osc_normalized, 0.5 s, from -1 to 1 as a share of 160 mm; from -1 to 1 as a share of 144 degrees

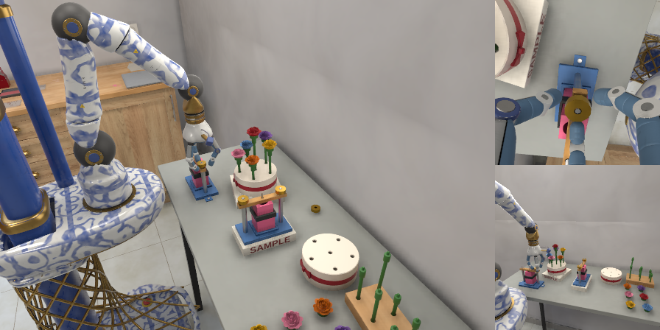R 355 -45 131, 0 -1 -100, -91 42 0, 41, tips 0 -28 147, 25 14 146, -25 14 146. Base. Camera 77 -1016 735, 35 77 -53, 90 -44 -5

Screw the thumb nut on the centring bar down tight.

[0.000, 0.000, 0.004, 0.000, 0.000, -0.079, 0.70, 0.000, 0.082, 0.003, -0.061, -0.031, -0.002, 0.056, -0.031, -0.002, 0.000, 0.000, 0.000]
